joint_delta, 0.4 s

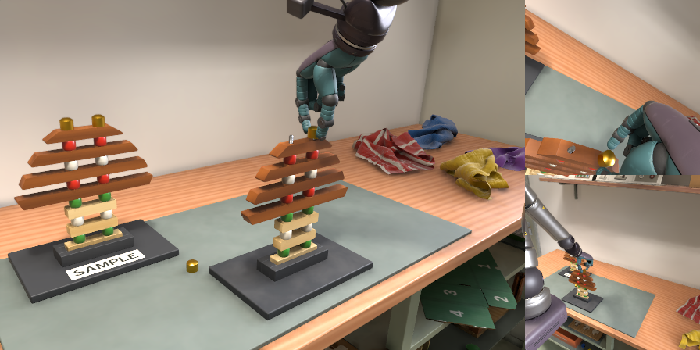R joints -56 26 -47 128 -1 1 34, 468 61 245, 0 0 -100, 97 -26 0, 13, tips 15 27 124, 15 66 125, 6 44 73, -10 41 65, -21 39 59. Torso joints 852. Base. Camera 29 537 394, 71 -62 -33, -64 -77 4

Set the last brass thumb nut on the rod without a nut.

R492497493500500505500504t500498500i500502500m500500502r500499501l500500501 B500500500
